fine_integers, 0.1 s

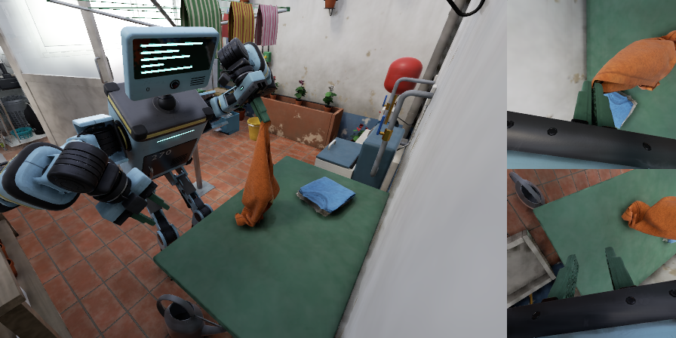R 563 -276 1004, 0 50 -87, 0 87 50, 38. L 598 74 1168, 67 -4 -74, -73 13 -67, 3. Base. Camera 1011 -416 1409, -57 62 -55, 72 69 3
56278,-27614,100350,-35,30328,8083,3812,59814,7350,116812,-16564,19166,-6759,281,0,0,0

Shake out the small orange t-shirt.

56273,-27619,100313,-33,30328,8088,3812,60317,7075,119092,-16638,18436,-7261,557,1,-1,0
